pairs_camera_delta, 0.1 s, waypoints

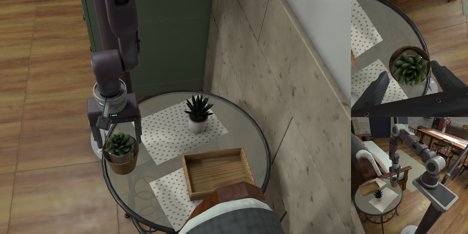R -141 57 898, -2 62 79, -99 12 -12, 84. Camera 1461, 2 -62 -78

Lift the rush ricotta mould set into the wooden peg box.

position x=+0 y=+0 z=+0 rotation rx=-0.2 ry=+0.2 rz=+0.1 grip=+26
